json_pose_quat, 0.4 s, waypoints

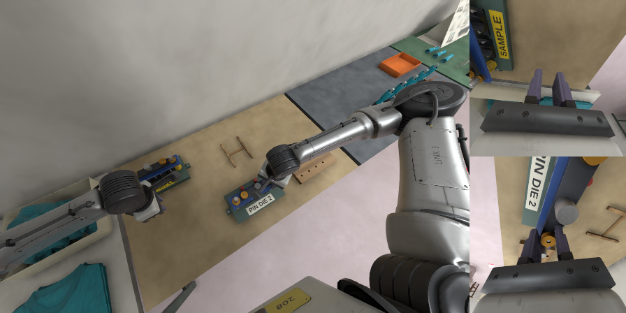R 337 -225 142, 0 0 -100, 82 57 0, 26. L 400 161 196, 0 0 -100, -99 -11 0, 21. Base. Head -24 62. Camera 218 -26 709, 42 -19 -89, -41 -91 0
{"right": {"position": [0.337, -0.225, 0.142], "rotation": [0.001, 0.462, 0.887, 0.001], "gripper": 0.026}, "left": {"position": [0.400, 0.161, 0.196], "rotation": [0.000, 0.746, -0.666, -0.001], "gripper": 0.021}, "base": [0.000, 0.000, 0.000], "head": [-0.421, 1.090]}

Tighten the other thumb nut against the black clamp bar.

{"right": {"position": [0.342, -0.224, 0.142], "rotation": [0.001, 0.728, 0.686, 0.000], "gripper": 0.000}, "left": {"position": [0.401, 0.161, 0.196]}}
